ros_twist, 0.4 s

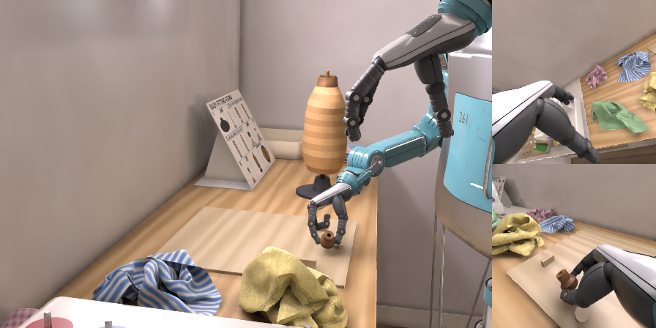R 336 -212 821, 7 58 -81, 99 -12 0, 16, tips 15 25 124, 15 67 125, 6 44 66. L 409 319 1169, 0 0 -100, -100 0 0, 96, tips 15 12 123, 21 -106 124, 4 -106 125. Base. Camera 685 982 1289, -13 -96 -24, -99 13 2

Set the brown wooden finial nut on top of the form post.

right_twist: {linear: {x: 0.049, y: -0.045, z: 0.023}, angular: {x: -0.63, y: 0.09, z: -0.01}}
right_gripper: {position: 0.002}
right_thumb: {thumb_x: 0.000, thumb_y: 0.000, thumb_z: 0.000}
right_index: {index_x: 0.000, index_y: 0.000, index_z: 0.000}
right_middle: {middle_x: 0.000, middle_y: 0.003, middle_z: -0.005}
left_twist: {linear: {x: 0.000, y: 0.000, z: 0.000}, angular: {x: 0.00, y: 0.00, z: 0.00}}
left_gripper: {position: 0.096}
left_thumb: {thumb_x: 0.000, thumb_y: 0.000, thumb_z: 0.000}
left_index: {index_x: 0.000, index_y: 0.000, index_z: 0.000}
left_middle: {middle_x: 0.000, middle_y: 0.000, middle_z: 0.000}
cmd_vel: {linear: {x: 0.000, y: 0.000}, angular: {z: 0.000}}
